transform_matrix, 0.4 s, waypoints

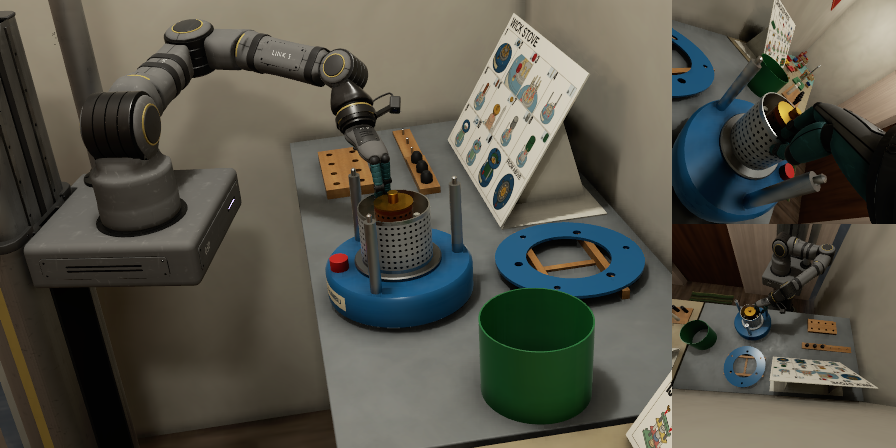R 457 7 145, 7 -18 -98, 33 -92 20, 0, tips 14 33 104, 20 42 105, 5 43 106. Base. Camera 613 -1189 734, -17 87 -46, 99 14 -10
matrix: 0.941 0.330 0.070 0.457 0.338 -0.923 -0.185 0.007 0.003 0.197 -0.980 0.145; gripper: 0.000; thumb: 0.014 0.033 0.104; index: 0.020 0.042 0.105; middle: 0.005 0.043 0.106
base: 0.000 0.000 0.000

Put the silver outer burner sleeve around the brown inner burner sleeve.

matrix: 0.942 0.329 0.070 0.457 0.336 -0.923 -0.185 0.009 0.004 0.198 -0.980 0.144; gripper: 0.002; thumb: 0.013 0.030 0.104; index: 0.020 0.045 0.107; middle: 0.005 0.046 0.106
